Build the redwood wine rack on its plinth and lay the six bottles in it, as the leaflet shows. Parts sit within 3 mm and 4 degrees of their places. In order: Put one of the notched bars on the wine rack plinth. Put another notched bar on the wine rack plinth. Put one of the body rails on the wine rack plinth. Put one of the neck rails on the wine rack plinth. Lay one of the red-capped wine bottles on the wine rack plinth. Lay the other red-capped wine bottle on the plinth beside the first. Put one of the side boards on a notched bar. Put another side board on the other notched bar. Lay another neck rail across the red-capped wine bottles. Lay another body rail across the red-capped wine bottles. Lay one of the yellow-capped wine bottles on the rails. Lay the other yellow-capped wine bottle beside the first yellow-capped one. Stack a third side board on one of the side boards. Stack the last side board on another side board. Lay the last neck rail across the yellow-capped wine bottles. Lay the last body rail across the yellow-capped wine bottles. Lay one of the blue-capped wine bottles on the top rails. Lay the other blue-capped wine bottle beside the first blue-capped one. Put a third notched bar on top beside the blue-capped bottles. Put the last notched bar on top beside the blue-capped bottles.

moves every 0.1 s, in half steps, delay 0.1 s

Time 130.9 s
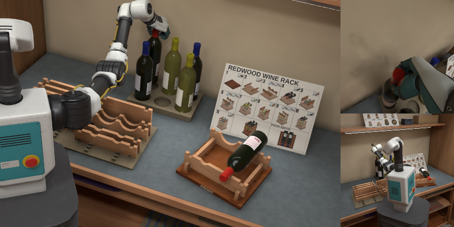C538 R511735702483589542593500537022t515532623i525568625m505570625r488577622l472579609e472729603

hold
hold
hold
hold
R498488492
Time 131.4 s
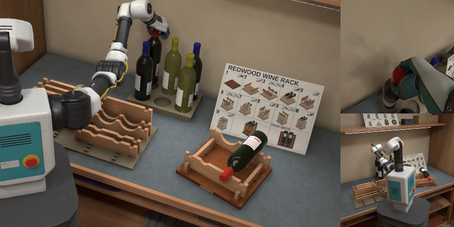C538 R511735702483589542593500537022t515532623i525568625m505570625r488577622l472579609e472729603

hold
hold
R498488492
hold
hold
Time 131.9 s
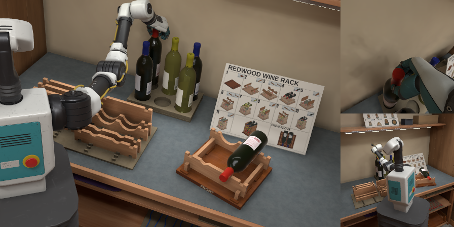C538 R511735702483589542593500537022t515532623i525568625m505570625r488577622l472579609e472730603

R493480493500498500500
R486472496500496500500
R474468499502492501500
R462474503502490501500
R449482507501486498500
